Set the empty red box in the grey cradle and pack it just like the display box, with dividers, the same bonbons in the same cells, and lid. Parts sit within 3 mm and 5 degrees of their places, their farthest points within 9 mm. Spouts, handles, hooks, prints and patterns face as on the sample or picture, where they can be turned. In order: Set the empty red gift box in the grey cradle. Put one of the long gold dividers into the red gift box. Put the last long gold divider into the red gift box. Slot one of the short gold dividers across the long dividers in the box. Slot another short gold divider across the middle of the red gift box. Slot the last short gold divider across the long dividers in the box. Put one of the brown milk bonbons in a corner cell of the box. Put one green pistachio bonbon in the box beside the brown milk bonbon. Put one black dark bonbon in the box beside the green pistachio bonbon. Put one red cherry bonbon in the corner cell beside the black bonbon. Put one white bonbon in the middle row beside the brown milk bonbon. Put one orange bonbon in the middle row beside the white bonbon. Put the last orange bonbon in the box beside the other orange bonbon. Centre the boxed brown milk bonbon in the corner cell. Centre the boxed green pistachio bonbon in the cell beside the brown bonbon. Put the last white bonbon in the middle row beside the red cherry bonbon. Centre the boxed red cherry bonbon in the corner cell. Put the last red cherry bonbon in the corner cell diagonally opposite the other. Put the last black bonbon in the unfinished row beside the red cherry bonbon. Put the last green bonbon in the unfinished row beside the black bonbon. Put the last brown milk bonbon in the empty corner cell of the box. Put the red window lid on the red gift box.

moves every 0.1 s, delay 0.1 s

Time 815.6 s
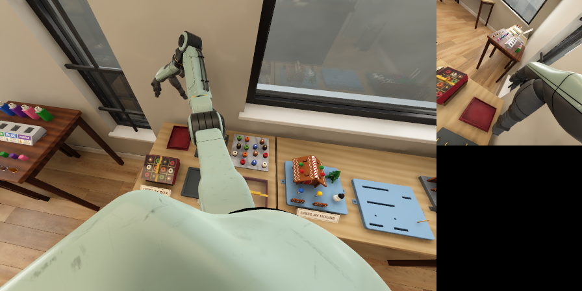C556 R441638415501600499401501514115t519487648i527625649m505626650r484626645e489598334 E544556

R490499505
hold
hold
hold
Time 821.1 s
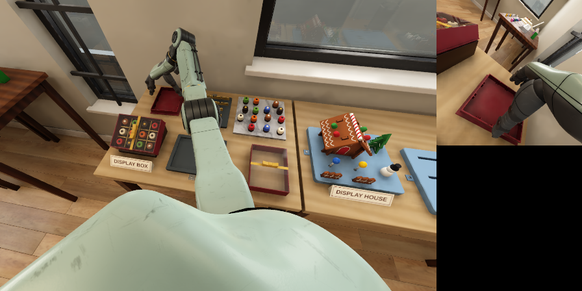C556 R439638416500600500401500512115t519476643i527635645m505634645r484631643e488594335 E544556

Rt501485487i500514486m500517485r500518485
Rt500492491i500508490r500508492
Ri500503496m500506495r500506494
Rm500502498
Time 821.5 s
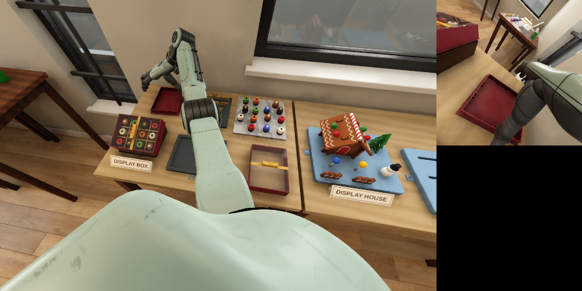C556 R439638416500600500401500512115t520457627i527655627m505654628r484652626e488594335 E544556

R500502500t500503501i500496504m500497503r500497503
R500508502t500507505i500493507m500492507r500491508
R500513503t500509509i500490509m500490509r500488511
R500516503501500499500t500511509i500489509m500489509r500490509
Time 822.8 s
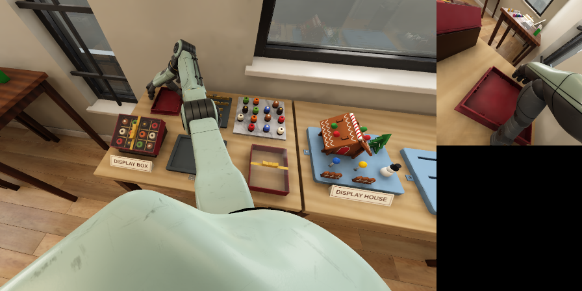C556 R438648417501600500401501512115t520471638i527638641m505639642r484640637e488594335 E544556

Rt500505503i500495503m500495503r500495503
Rt500505503i500495503m500494503r500494504
Rt500504502i500495503m500495503r500494503
Rt500503502i500496503m500496503r500495503
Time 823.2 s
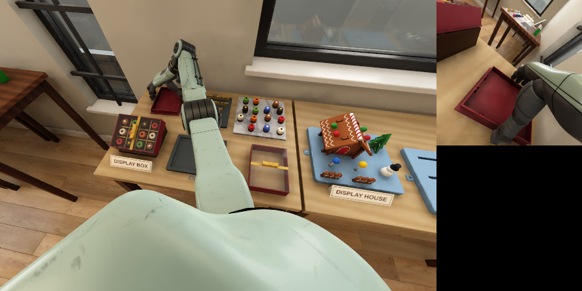C556 R438648417501600500401501512115t519477641i527632645m505632646r484632642e488594335 E544556

Rt500503502i500496503m500496503r500495503
Rt500503502i500495503m500495503r500496503
Rt500504502i500493503m500495502r500495502
Rt500505503i500497501m500495502r500494501
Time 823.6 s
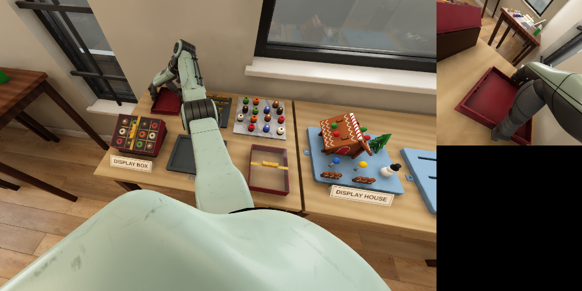C556 R438648418501600500401501512115t519480644i527628648m505627649r484627645e488594335 E544556

Rt501500500m500495501r500494500
Rt500500499m500495500r500499500
Rt500507502i500498501m500501500r500499500
Rt499513504i500495502m500501500r500498501
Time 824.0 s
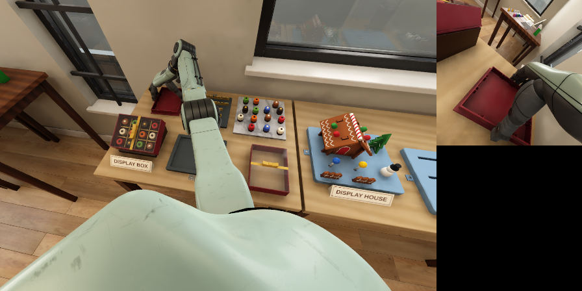C556 R438648417501600500401501512115t520479643i527627648m505624650r484624645e488594335 E544556

Rt499517505i500492502m500499500
Rt499514504i500491503m500496501
R499498500t499512503i500490503m500495501r500496501
R500491500
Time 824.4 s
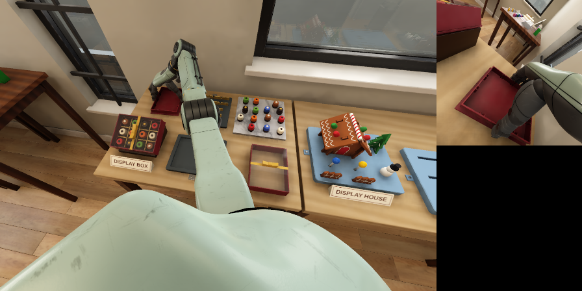C556 R439647417501600500401501512115t520483645i527628648m505626650r484625645e488594335 E544556

R502483499
R506479494500500501500
R510480488
R513486486
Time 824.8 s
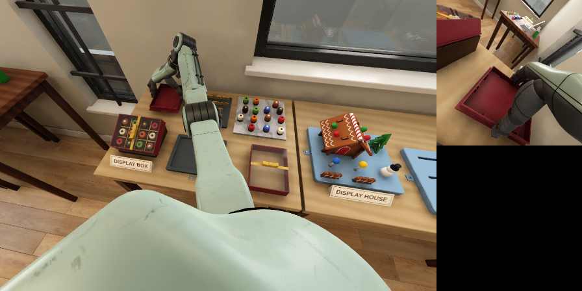C556 R441640415500600501401500512115t520483646i527627648m505626650r484625645e489599334 E544556

R512492487t497511502
hold
R502499498
R500499500
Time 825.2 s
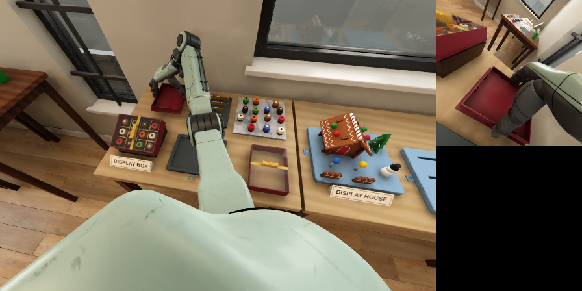C556 R444638411500600500401500512115t520483646i527628648m505626650r484625645e491604332 E544556

hold
hold
R500497500
R500493500e500493500
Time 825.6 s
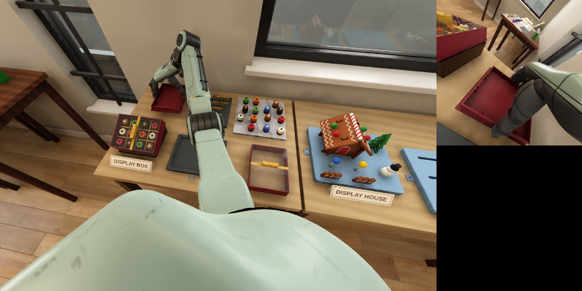C557 R444637412500600500401500512115t520484646i527628648m505626650r484625645e491604332 E544556

R500489500t497509502i500490503e500488500
R500485499e500485500
R500483499e500483500
R500479500e500479500
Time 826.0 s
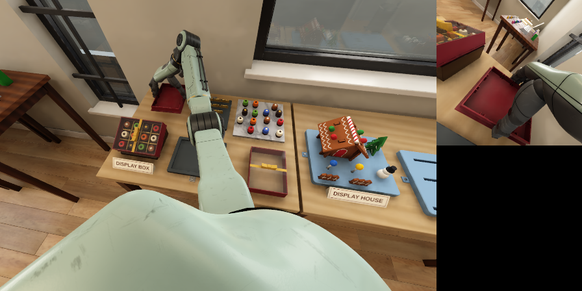C556 R444637411500600500401500512115t519482645i527627648m505626650r484625645e491604332 E544556

R500476500e500476501
R500472500e500475501
R500472499e500476501
R500476499e500477501
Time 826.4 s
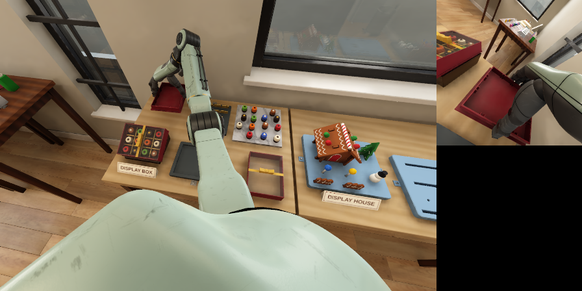C556 R444636412500600500401500512115t519483645i527627648m505626650r484625645e491603332 E544556

R500478500e500477500
R500478500e500477500
R501476500e500477501
R501478499e500478500
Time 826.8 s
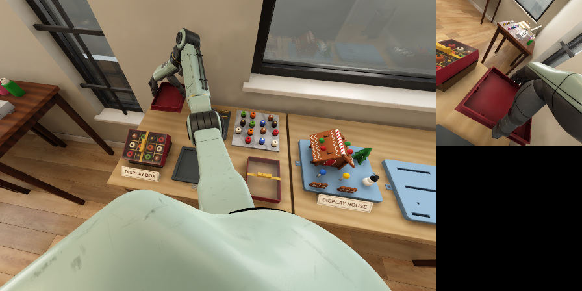C556 R444636412500600500401500512115t519483645i527627648m505626650r484625645e491603332 E544556

R500478499e500478500
R500478500e500477500
R500477500e500477501
R500477500e500477501
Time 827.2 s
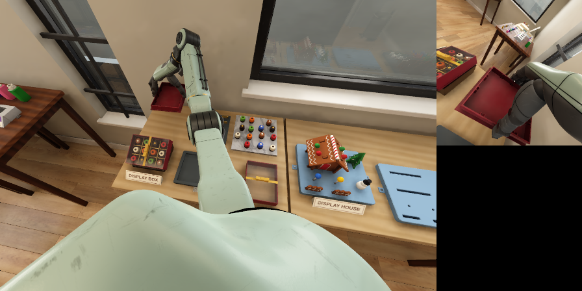C556 R444636411500600500401500512115t519483645i527627648m505626650r484625645e491603332 E544556

R500478500e500478500
R500478500e500478500
R500478499e500478500
R500478499e500478500
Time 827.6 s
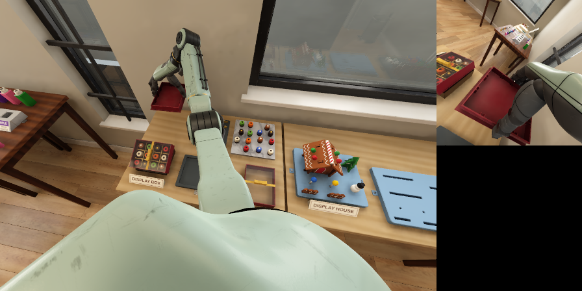C557 R444636412500600500401500512115t519483645i527627648m505626650r484625645e491603332 E544556

R500478500e500478500
R501478500e500478500
R501477500t499509502r501495501e500478500
R500478500e500478500
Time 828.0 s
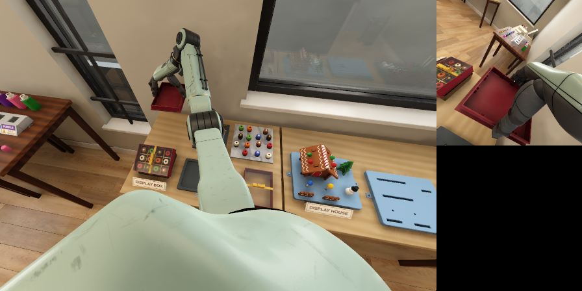C556 R444636412500600500401500512115t519483645i527627648m505626650r484625645e491603332 E544556

R500478499e500478500
R500478499e500478500
R500476500e500477500
R500477500e500477501
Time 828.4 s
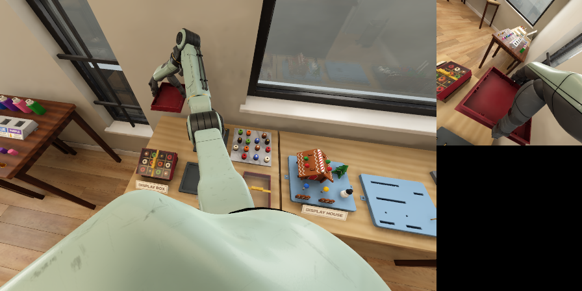C556 R444636412500600500401500512115t519482646i527627648m505626650r484625645e491605332 E544556

R500478500e500478500
R500481499e500479500
R500484499e500481499
R500488500e500485499
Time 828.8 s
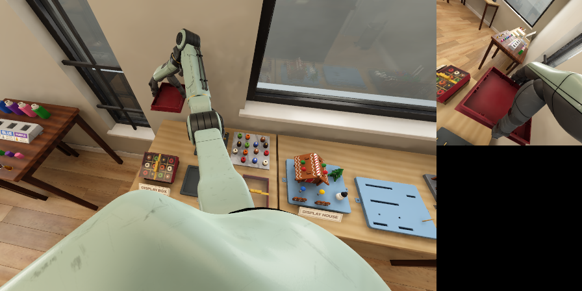C556 R444638411500600500401500512115t519482646i527627648m505626650r484625645e491605332 E544556

R500492500
R501496500
hold
hold
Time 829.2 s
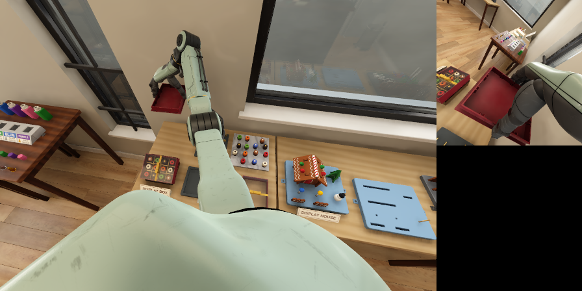C557 R444637411500600500401500512115t519482646i527627648m505626650r484625645e491604332 E544556

hold
R507503495500504500500
R516508491500508500500
R523515486500512500500
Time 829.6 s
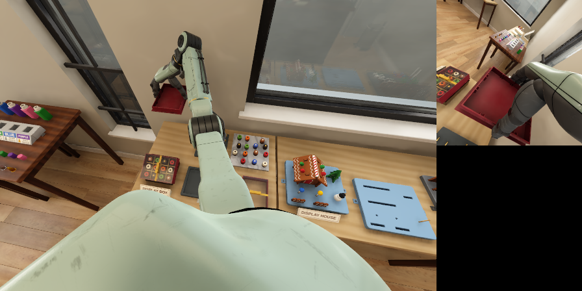C557 R448640409500600501402500520115t519482646i527627648m505626650r484625645e493610329 E544556

R526518484500514500500
R527523482499516500500
R527526480499517500500
R527529478500517499500
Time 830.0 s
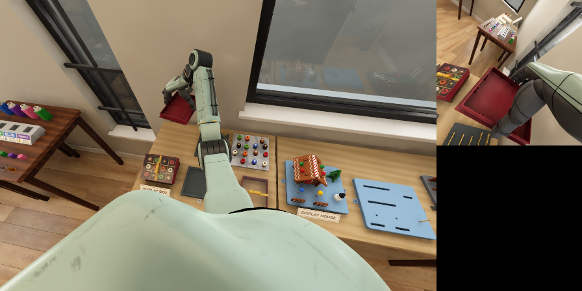C556 R459649402500600500409500541115t519482646i527627648m505626650r484625645e499630318 E544556

R525530477500518499500
R523531476499518500500
R522531475499518500500
R520531474500518499500
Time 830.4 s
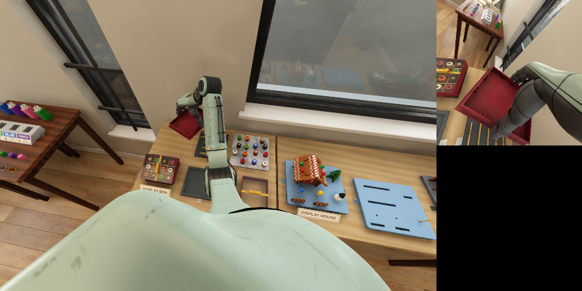C556 R469663392500600500424500565115t519482646i527627648m505626650r484625645e503646301 E544556

R518532473500517499500t499509502i500490503m501495501r500495501
R516532472499517500500
R515532472499518500500
R513532471500518499500
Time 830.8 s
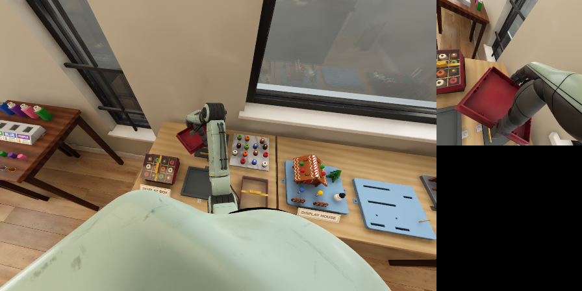C556 R477677379500600500444500583115t520482646i527627648m506625650r484625645e505658281 E544556

R511532470500518499500
R508531469500518499500
R507531468500518500500
R505531467500517500500
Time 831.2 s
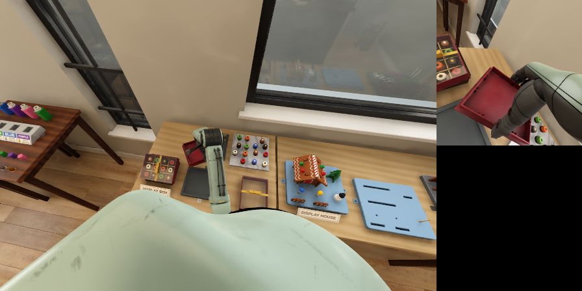C556 R481691366500600500470500595115t520482646i527627648m506625650r484625645e506665259 E544556

R504531467500517499500
R502531465499518499500
R500530464499518500500
R498529464500517500500
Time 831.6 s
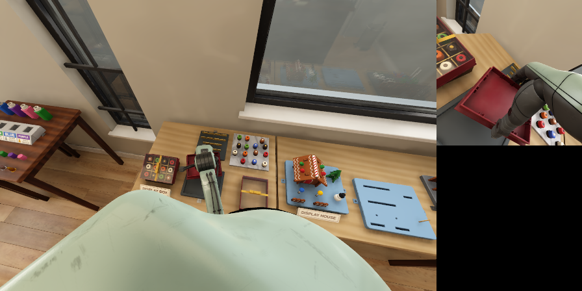C556 R481706348501600499500501600115t520482646i527627648m506625650r484625645e509667240 E544556

R497527464500517500500
R497523472500514500500
R498520484500508500500
R499514494
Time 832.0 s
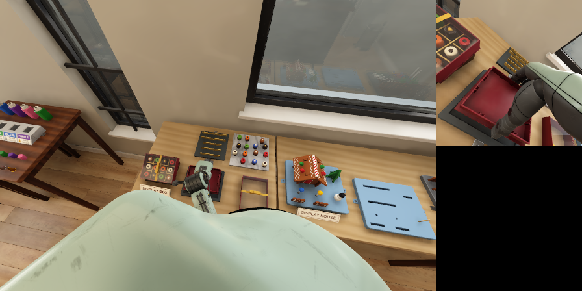C556 R480716338501600500517500599115t520482646i527627648m506625650r484625645e513666230 E544556

hold
hold
hold
R500501500499500500500
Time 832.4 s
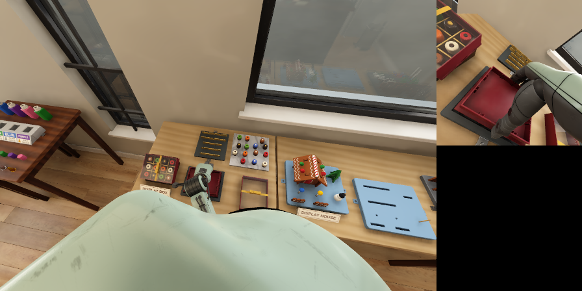C556 R480717338501600499517501599115t520482646i527627648m506625650r484625645e514666229 E544556

R500506501
R500512502
R500514501
R500513500500501501500
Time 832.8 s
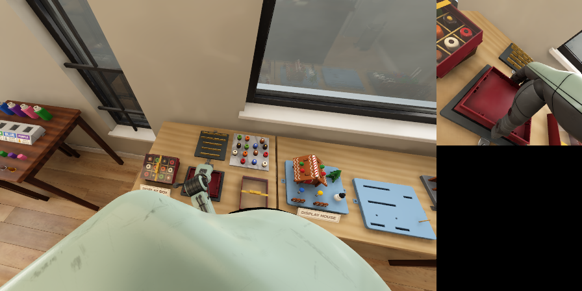C557 R480722339501600498517502599115t520482646i527627648m506625650r484625645e513666230 E544556

R500507499
R500502499500500500500
hold
hold
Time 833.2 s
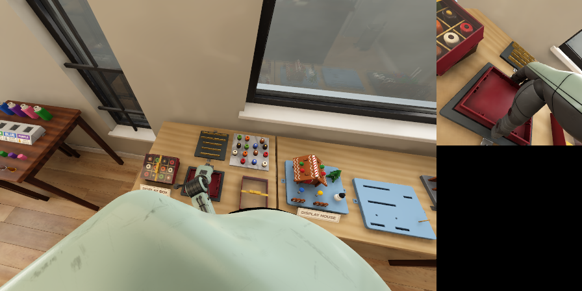C556 R480723339501600499518501598115t520482646i527627648m506625650r484625645e513666230 E544556

Rt499505501i500495501m500498500r500498501
Rt499500500i500500501m500501500r500501500
Rt500499500i500501500
Rt500499500i500501500m500501500
Rt500500499i500501499m500501499r500501500
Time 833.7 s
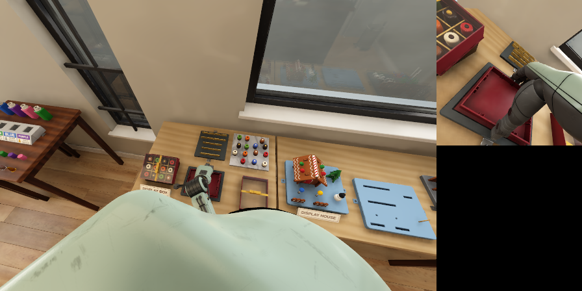C556 R480723339501600499517501598115t520480645i527629648m506626650r484626645e513666230 E544556

Rt500499499i500501499m500502499
Rt500496496i500507496m500506496r500506497
Rt500493495i500508495m500510494r500509494
Rt498494496i500508495m500511493r500511493
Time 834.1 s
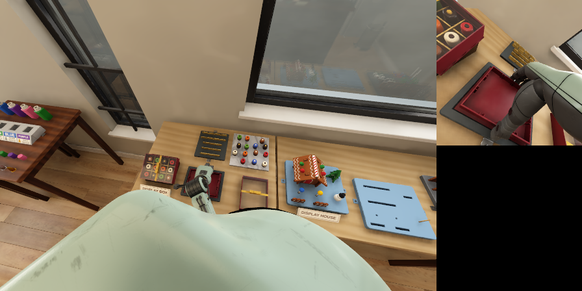C556 R480723338501600498517501598115t520477643i527633645m506631647r484630643e513666230 E544556

Rt499497498m500506496r500508495
hold
Rt501501500
R500495500
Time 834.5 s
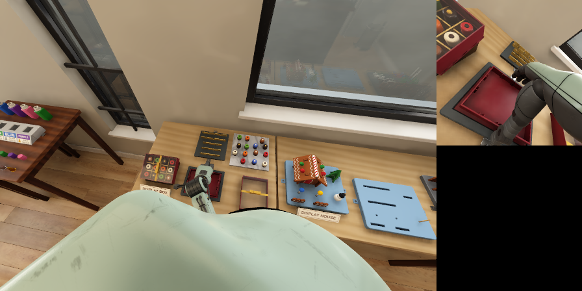C556 R480723339500600498517502598115t519474640i527639641m506639642r484639637e513666230 E544556

R500487500
R500482500
R500481501
R500486500
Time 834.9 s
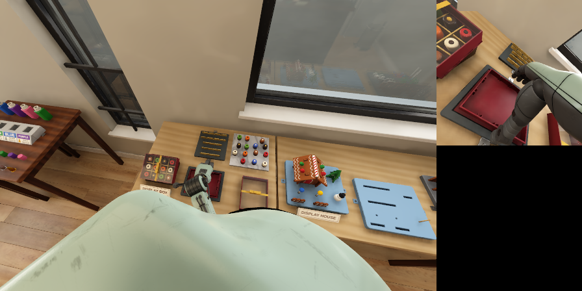C556 R480717339500600499517501598115t520474640i527639641m506639642r484640637e513666230 E544556

R500493500
hold
hold
hold
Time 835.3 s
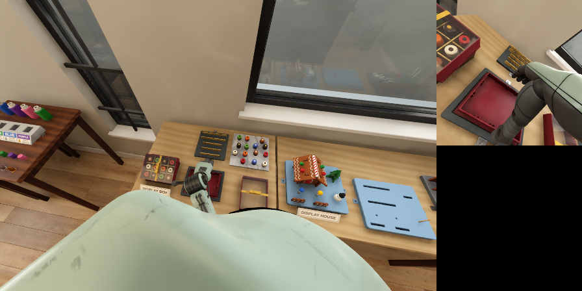C556 R480714339500600498517501598115t520474640i527639641m506639642r484640637e513667230 E544556

Ri499499500m500499500
Rt499502502i497496502m499480502r500489503
Rt500507505i495492505m500439489r499450501
Rt502511507i494488507m502423463r501417472
Rt502511506i495490505m503442449r502429448
Rt499507503r503463446
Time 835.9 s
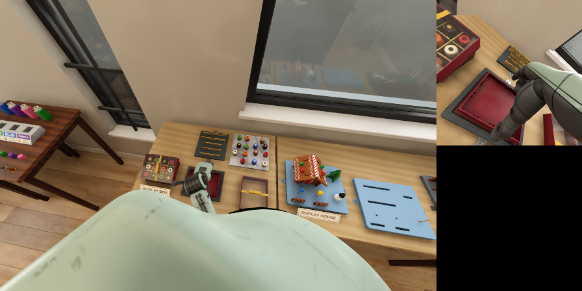C556 R480714339500600498517502598090t521484647i521627648m507559608r485557611e513667230 E544556

Rr502491470
Rt499501500m500499494
Rr500500496
R502500505t500503501i500497501
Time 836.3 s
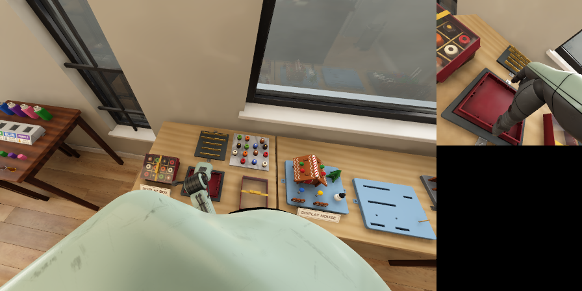C556 R480714339500600498517501598082t520488648i519625648m508553590r487548581e513667230 E544556

R503500515500501500500t500506501i500494501
R504500524500502500500t500509501i500491501
R505500531t500511500i500490500
R507500534500502500500t500510500i500490500
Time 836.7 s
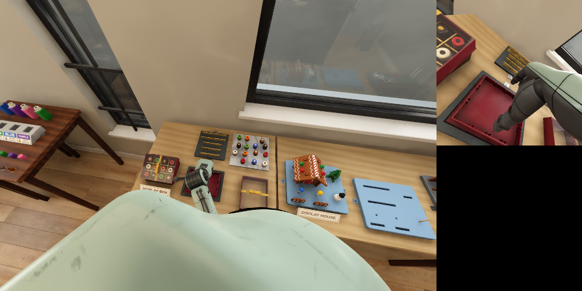C556 R482715348500600498519502598067t520497649i520615650m508553589r486548580e510667238 E544556

R507500534501502500500t500510500i500490500
R506500533501502500500t500510500i500490500
R506500533501502500500t500511500i500490500
R506500534501502500500t500511500i500489500
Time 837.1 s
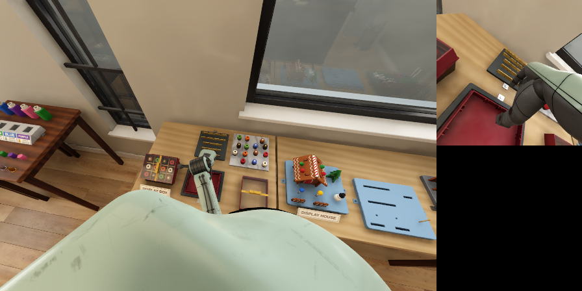C556 R485715361500600498522502598051t520508649i520603650m508553589r486548580e506666251 E544556

R507500534t500511500i500489500
R506500533500502500500t500510500i500489500
R506500533t500509500i500489500
R506500533501502499500t500509500i501489500
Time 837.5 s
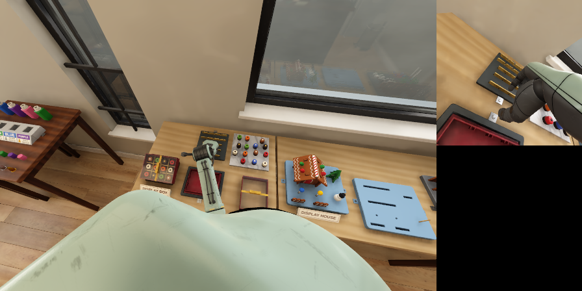C556 R487715376500600498524502597030t520521649i520589650m508553589r486548580e503664265 E544556

R507500534501502499500t500509500i501489500
R507500533501502500500t500510500i501489500
R506500533501502500500t500510500i500496500
R506500533501502500500t500504500i500496500
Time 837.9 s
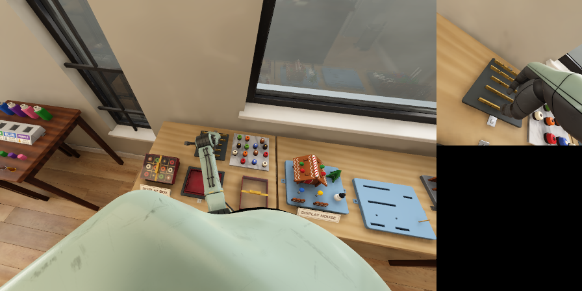C556 R490715391500600498527502596012t520533649i521576650m508553589r486548580e502659278 E544556

R506500534501502500500t500504500
R506501533501502500500t500501499
R506501533501502500500t500507498i501494498m500500498r500500498
R507501533501502500500t499500500i500501500m500500501r501500500
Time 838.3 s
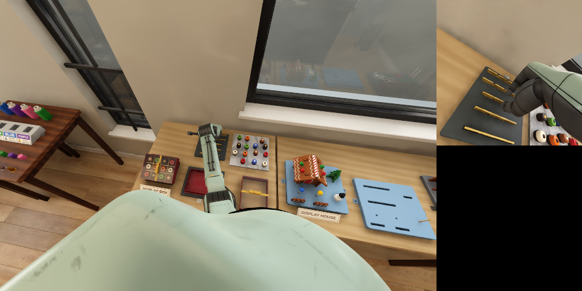C556 R493716406500600499530501595006t520538648i521573650m508553589r486548580e501651293 E544556

R507501534501502500500t500503499i500497499m500499500r500500499
R505503529t501506499i501494499m500500497r500501497
R504506523501501500500t501511497i502489497m500500496r500500496
R503506514501501500500m500500496r500500496
